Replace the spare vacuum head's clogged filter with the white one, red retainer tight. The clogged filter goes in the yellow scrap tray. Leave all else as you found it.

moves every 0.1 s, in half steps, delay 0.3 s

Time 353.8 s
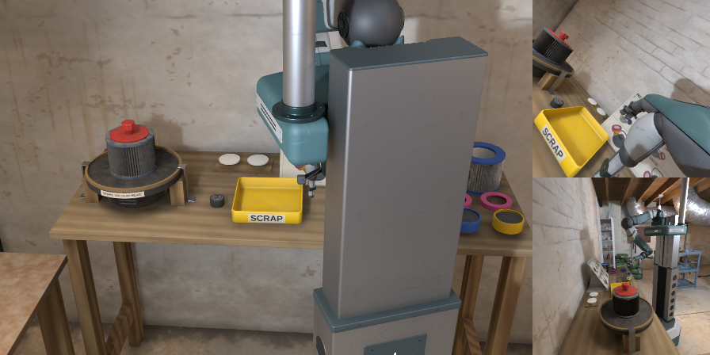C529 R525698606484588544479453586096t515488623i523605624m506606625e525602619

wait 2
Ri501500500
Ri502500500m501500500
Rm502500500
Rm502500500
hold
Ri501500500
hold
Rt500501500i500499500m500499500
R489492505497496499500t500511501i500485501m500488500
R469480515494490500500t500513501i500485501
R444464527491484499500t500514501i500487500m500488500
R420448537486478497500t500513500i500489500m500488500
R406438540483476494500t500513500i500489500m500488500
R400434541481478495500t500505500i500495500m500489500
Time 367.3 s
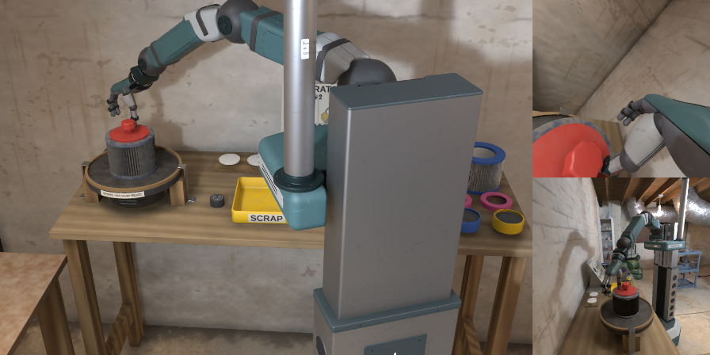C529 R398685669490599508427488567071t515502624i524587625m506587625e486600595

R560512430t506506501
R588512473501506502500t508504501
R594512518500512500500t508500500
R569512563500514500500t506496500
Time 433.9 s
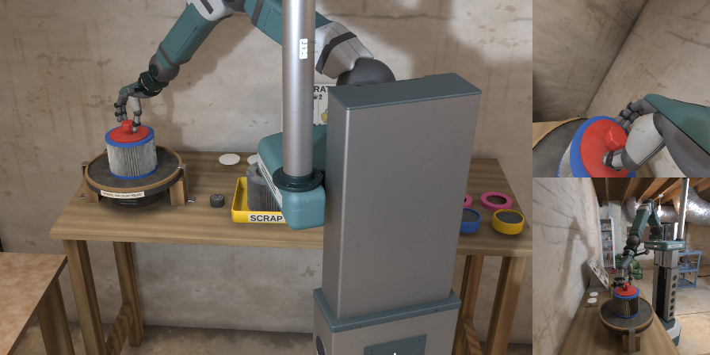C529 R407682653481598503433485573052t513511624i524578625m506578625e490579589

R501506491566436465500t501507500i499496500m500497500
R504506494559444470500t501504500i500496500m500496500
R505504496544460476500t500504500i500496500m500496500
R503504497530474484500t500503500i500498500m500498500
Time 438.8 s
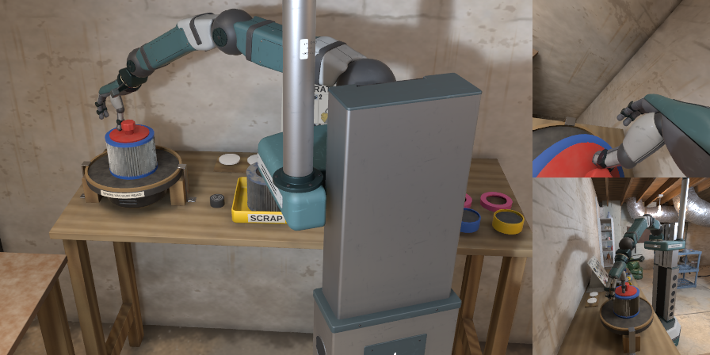C529 R395686668490599508426487566063t525509625i524587626m506588625e485603594

R507506406500490500500t492492500
R493498436t496489500
R497490476503492497500t502495500i500496500m500496500
R495484493521474489500t504504500i500499500m500498500
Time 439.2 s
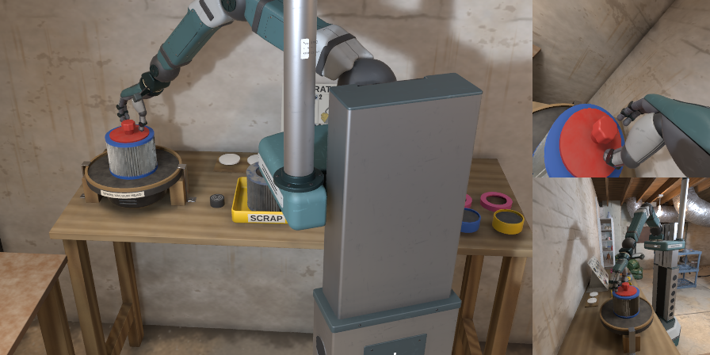C529 R409686658489599509426486566057t512515624i524587626m506588625e490584592

R493486492543452478500t504515499i500497500m500496499
R491494489555440471500t503504500i500496500m500495500
R494498490562438471500t501503500i500490500
R499500492560442472500i500495500m500495501
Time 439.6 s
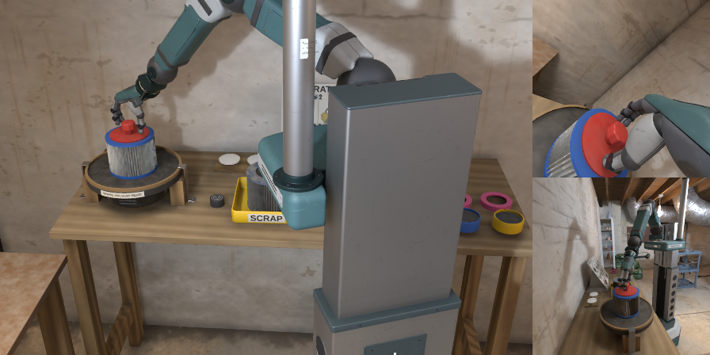C529 R408683652493598519416484552058t513512624i524585626m506585625e490579588

R501502493552452475500t500503500i500495500m500490500
R503504497540466482500i500494500m500495500
R504504498527478487500t500503501m500495500
R502502499512490493500t500503500i500494500m500495500
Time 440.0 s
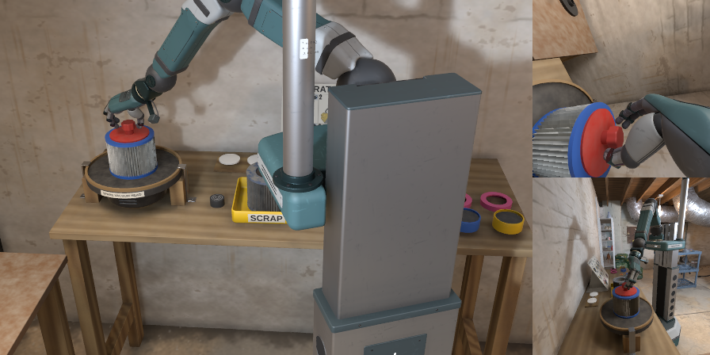C529 R407682652496582557400492505046t515517624i524577626m506579626e488578586

Rt500504500i500494500
R502500499500500500500t500505500i500494500m500495500
Rt500504500i500499500m501500500
R503500501t500501500i500497499m500499499
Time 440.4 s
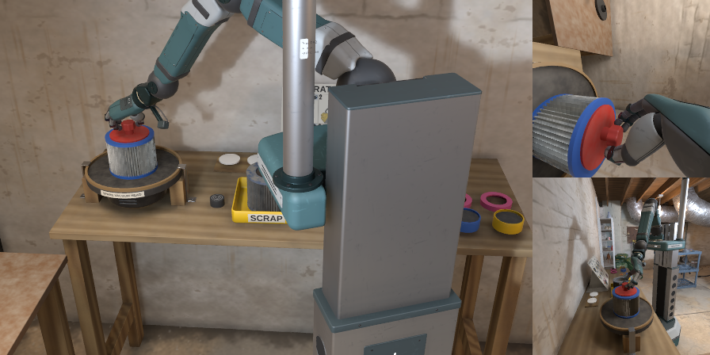C529 R407683652493572569400500490035t515521624i524571626m506571626e488578585

Rt501511498i499491498m500493498
Rt502521494i498485496m499487496
Rt503527491i498483495m499485495
hold
Rt503527491i498483495m500485495
Rm500485494
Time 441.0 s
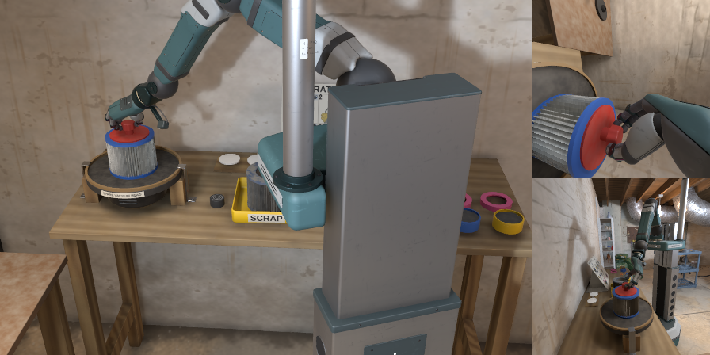C529 R407683652493572569400500490028t515525624i524568626m506569625e488578585

hold
R501500502496502500500
R500498504474516500500
R498496505452534500500
R498496505445544503500
R499496507448548506500
R500496506452550509500t508529490m500486496
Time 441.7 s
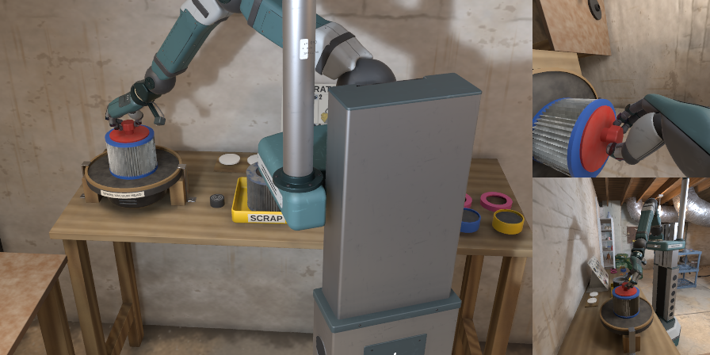C529 R407683652499580559400499498028t514525624i525567626m506568625e488578585

R500496506456552514500
R503496507461554516500
R505496507464554519500t515529490i497489496m499485495
R506496509466556522500t517529490
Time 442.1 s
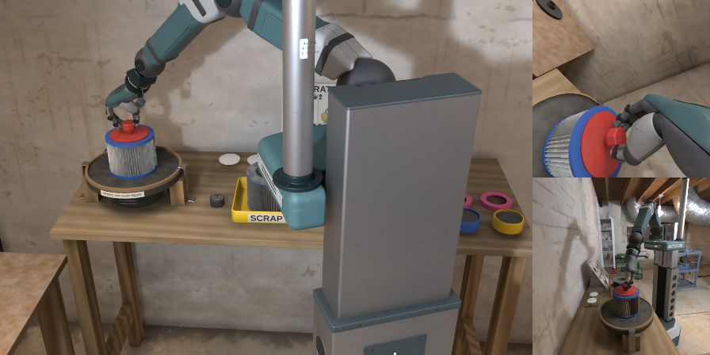C529 R406683652508597525406500533026t507525624i525564625m507569625e488581587

R509498511469556525500t517528490m498482494
R512500513472554526500
R513502512473554530500t503520493i498493498m498480493
R522502511476554536500t495513496i499492498m498483495
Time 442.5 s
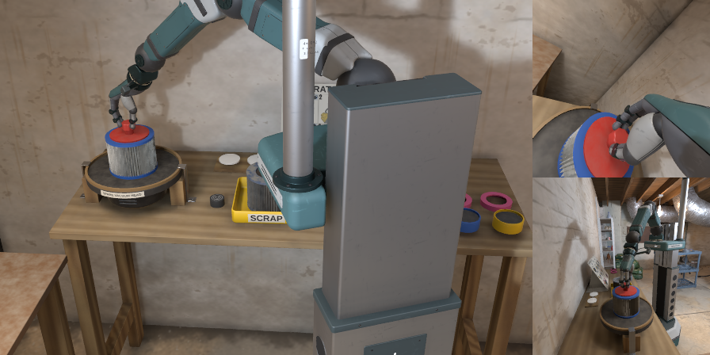C529 R405682651497600498425499566022t514529623i524560624m508570625e488582589

R525504509478550537500i499492498m498483494
R524504505486532523500t494508497i499491497m498482494
Rt495510496i498491497m498481493
R521506504i498491497
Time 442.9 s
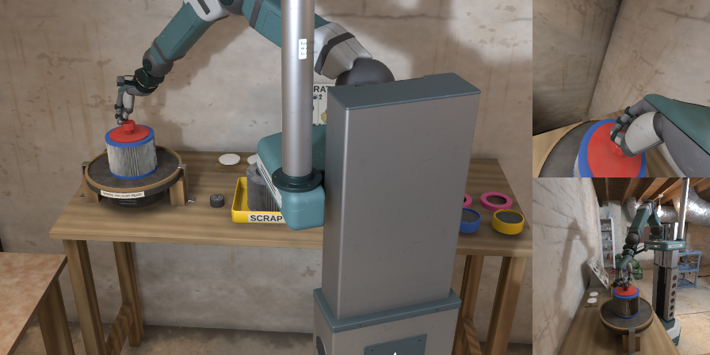C529 R404681652470594487456499590001t524546619i523556623m508568626e490580589

hold
R519506503t496510496i499492497m498483493
R510504503t494498501i501503501m498492497
R503504501498500496500t493473506i501519504m500513500
R503502501499498498500t494461506i502535503m500524500
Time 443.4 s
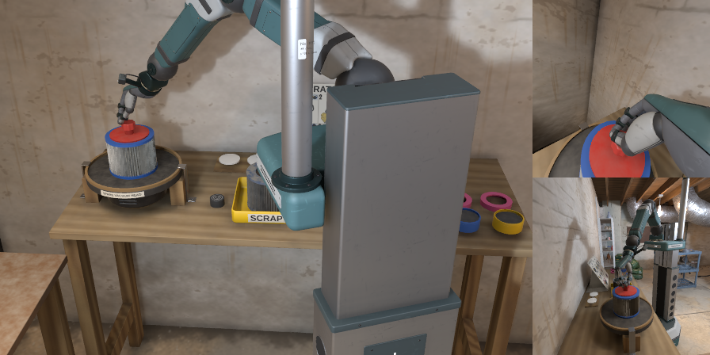C529 R404681652462591486464499593001t523545620i522555624m508567626e490579589

Rt493456504i501535500m500524500
Rt495465498i500523498m499519499
R500498500t498484498
R499496498t500495499
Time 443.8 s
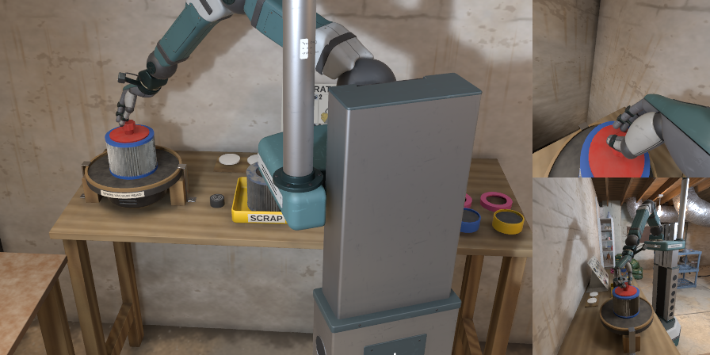C529 R404681652463592485464500593035t519526625i524574628m508578627e490580589

R499494498
R500480500t500502500
R503462501t500501500
R508444499503496497500
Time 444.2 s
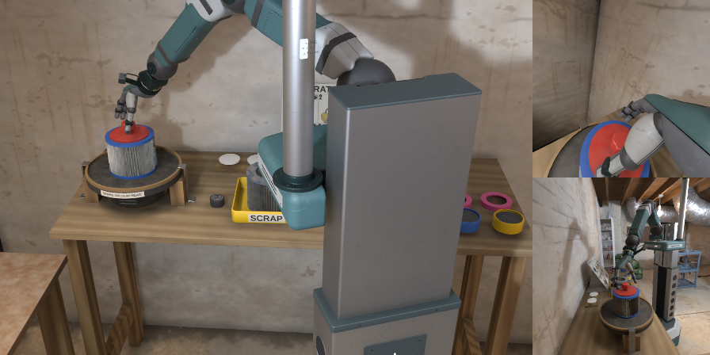C529 R404681652463592485463500593086t515495624i524596626m507597626e490580589

R512434493505488491500
R521428478513474480500
R532424468520460470500
R538422461523452467500
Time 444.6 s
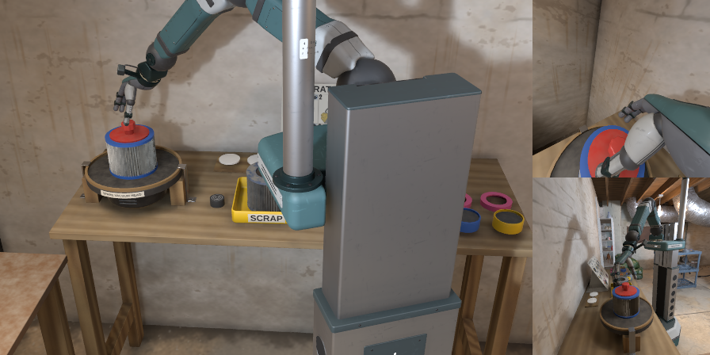C529 R405674652464592486462499593085t515497624i524596626m507597626e492575588

R538426461521452468500
R532442468517460474500
R521460477512470482500
R510480487506484489500
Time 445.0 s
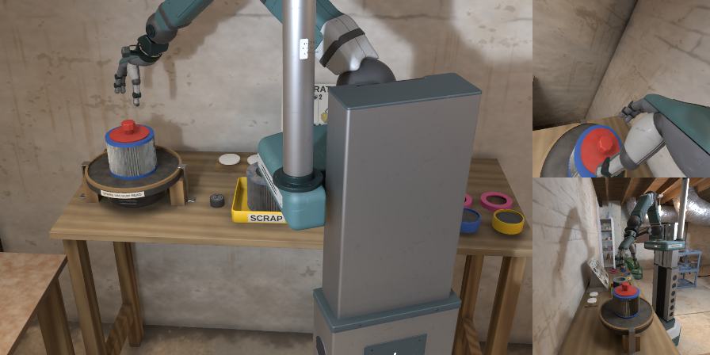C529 R412658646484598492439497579085t515497624i524596626m507597626e498562582

hold
R500500500
R500500500500500500500
hold
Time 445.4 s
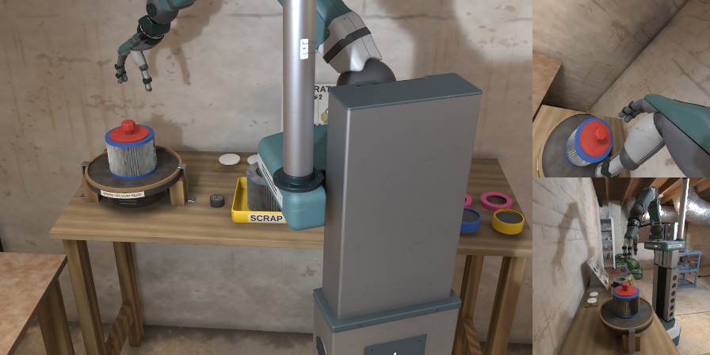C529 R417649642500600500423500564085t515497624i524596626m507597626e503555577

hold
hold
hold
hold
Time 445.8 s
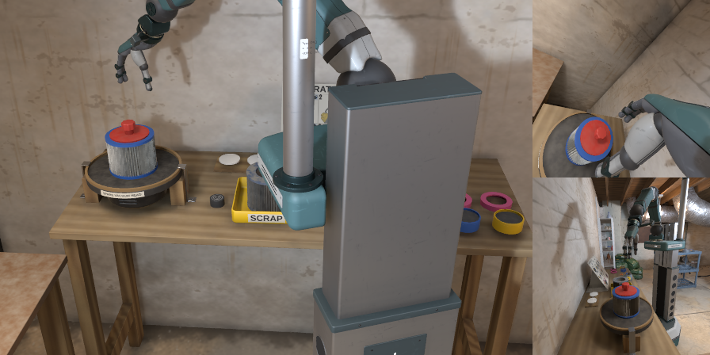C529 R417649642500600500423500563085t515497624i524596626m507597626e503555577

hold
hold
hold
hold
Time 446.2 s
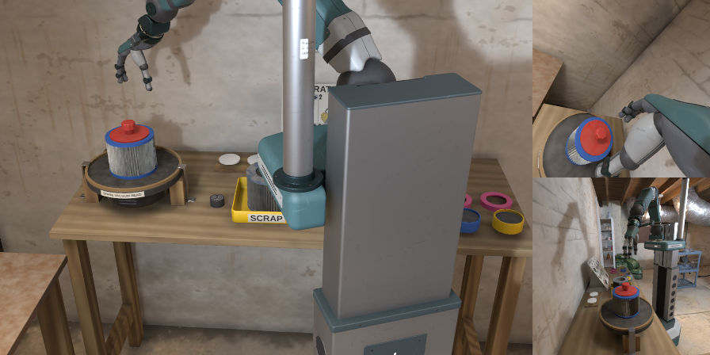C529 R417649642500600500423500563085t515497624i524596626m507597626e503555577

done
